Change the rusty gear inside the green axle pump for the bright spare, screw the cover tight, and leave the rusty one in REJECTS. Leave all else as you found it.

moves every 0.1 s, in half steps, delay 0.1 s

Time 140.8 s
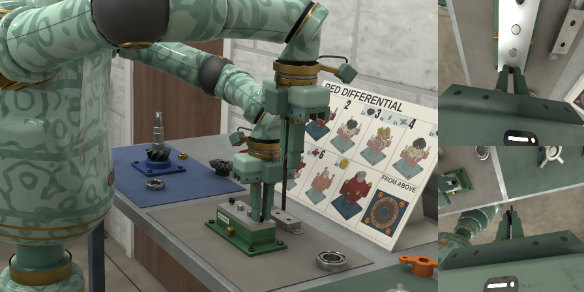C516 R530577489500600500551500414006e475515443 L525622547500600500595500531012e501564615

L500498500500524500500
hold
hold
L500498500500454500510
L500498500500406500507
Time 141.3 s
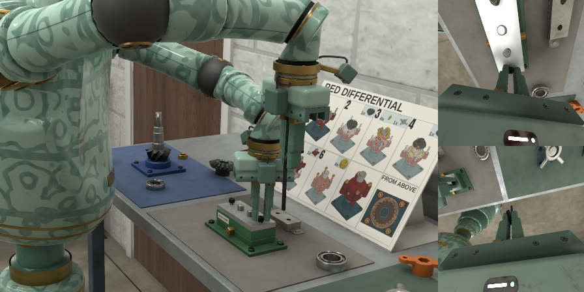C516 R530577489500600500551500414006e475515443 L525622547500600500599500515013e501565615

L500498500500388500500
L498498499500388500500
L498498499500388500500
L497500501500388500500
L500500500500388500500
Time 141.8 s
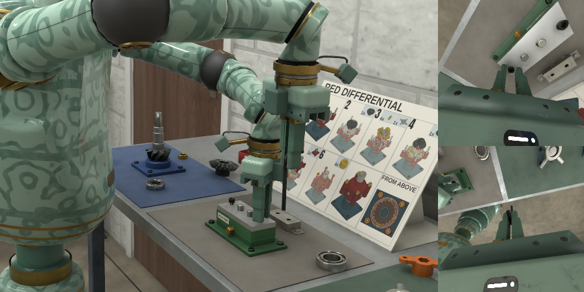C516 R530577489500600500551500414006e475515443 L525622547500600500537500593019e503561615

L498500499499390502500
L498498499499388502500e507474498
L499498502500386500500
L499498502502388501500
L497500501502388501500
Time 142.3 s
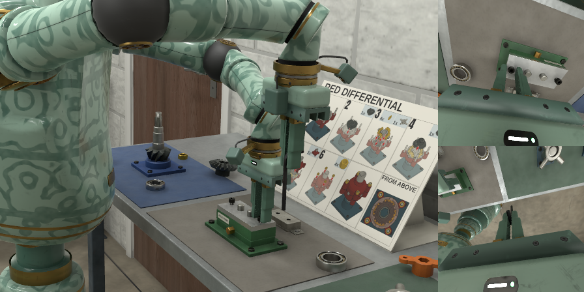C516 R530577489500600500551500414006e475515443 L525622547500600500437500578019e504555615

L498500499500388500500
L500498500500388500500
L500498500500388500500
L498500499500388500500
L497500501499390502500
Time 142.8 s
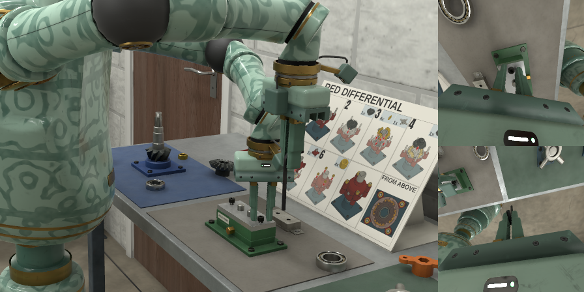C516 R530577489500600500551500414006e475515443 L525622547501600500401501483019e505550614

L499498502499388502500
L499498502500388500500
L500498500500390500500
L498498499500388500500
L498498499500388500500
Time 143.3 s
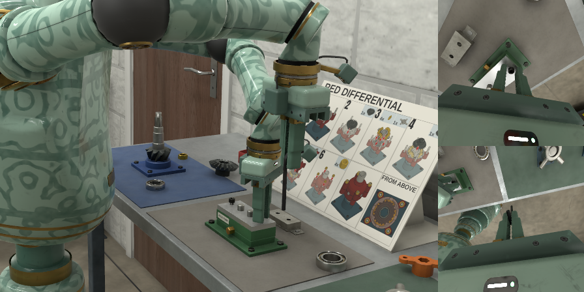C516 R530577489500600500551500414006e475515443 L525622547500600500466500406019e506544613

L497500501500388500500e501470487
L499500502499388502500
L500498500500388500500
L498498499500398500490
L499498502500436500500
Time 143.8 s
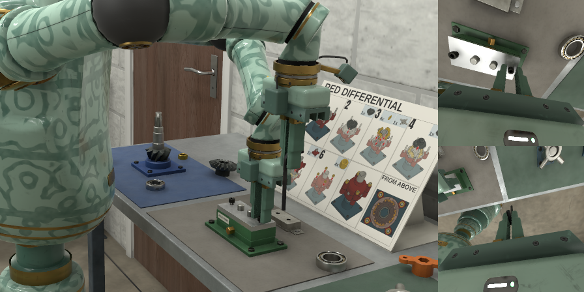C516 R530577489500600500551500414006e475515443 L525622547501600500564500424019e506537609

L499500502500476500500
hold
hold
L499500502500502500496
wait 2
L499500502500548500500
